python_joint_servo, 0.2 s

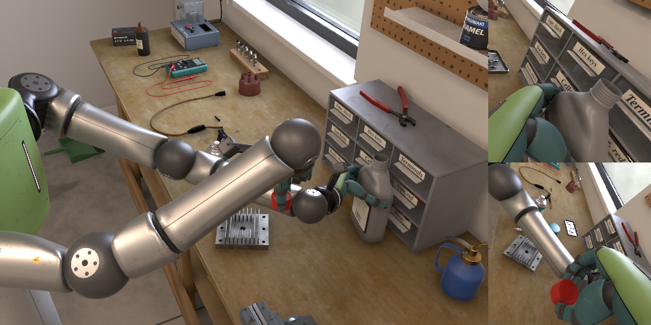R joints 91 2 -51 42 92 -94 -52, 638 35 296, 0 1 -100, -7 100 1, 31, tips 15 23 124, 23 69 125, 5 69 125, -10 43 55, -22 42 50. L joints 66 1 -42 29 -35 -74 163, 844 285 134, 89 26 -36, 28 -96 0, 96, tips 15 14 121, 21 -112 119, 4 -111 123, -13 -109 120, -27 -104 102. Camera 682 -644 887, -13 79 -60, 99 16 -1
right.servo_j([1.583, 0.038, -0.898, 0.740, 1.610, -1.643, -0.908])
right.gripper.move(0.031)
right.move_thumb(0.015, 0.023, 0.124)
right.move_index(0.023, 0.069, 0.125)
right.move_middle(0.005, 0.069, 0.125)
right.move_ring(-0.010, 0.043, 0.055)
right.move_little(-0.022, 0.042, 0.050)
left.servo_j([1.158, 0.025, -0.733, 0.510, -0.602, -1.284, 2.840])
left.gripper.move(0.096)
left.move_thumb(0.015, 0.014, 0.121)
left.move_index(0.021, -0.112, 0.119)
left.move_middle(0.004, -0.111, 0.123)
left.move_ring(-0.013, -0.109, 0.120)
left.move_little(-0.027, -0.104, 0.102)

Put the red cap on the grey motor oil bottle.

right.servo_j([1.583, 0.037, -0.898, 0.739, 1.610, -1.643, -0.909])
right.gripper.move(0.016)
right.move_thumb(0.017, 0.053, 0.114)
right.move_index(0.022, 0.053, 0.120)
right.move_middle(0.006, 0.055, 0.120)
right.move_ring(-0.011, 0.042, 0.056)
left.servo_j([1.158, 0.027, -0.732, 0.509, -0.601, -1.283, 2.841])
left.gripper.move(0.095)
left.move_thumb(0.015, -0.014, 0.125)
left.move_index(0.021, -0.103, 0.122)
left.move_middle(0.004, -0.100, 0.125)
left.move_ring(-0.012, -0.103, 0.122)
left.move_little(-0.028, -0.107, 0.101)
